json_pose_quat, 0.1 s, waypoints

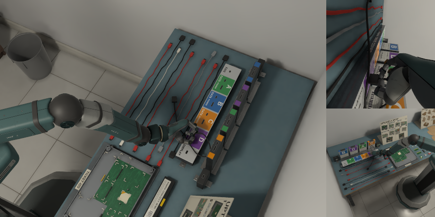R 573 -520 58, 11 -81 -58, 98 0 18, 0, tips 16 39 104, 22 53 102, 6 43 68. Base. Camera 98 -796 1431, 34 30 -89, 55 -83 -7
{"arm": {"position": [0.573, -0.520, 0.058], "rotation": [0.378, 0.657, 0.597, -0.262], "gripper": 0.000, "thumb": [0.016, 0.039, 0.104], "index": [0.022, 0.053, 0.102], "middle": [0.006, 0.043, 0.068]}, "base": [0.000, 0.000, 0.000]}

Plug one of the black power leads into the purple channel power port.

{"arm": {"position": [0.569, -0.519, 0.042], "rotation": [0.368, 0.659, 0.599, -0.266], "thumb": [0.020, 0.048, 0.099], "index": [0.020, 0.048, 0.102], "middle": [0.006, 0.043, 0.066]}}
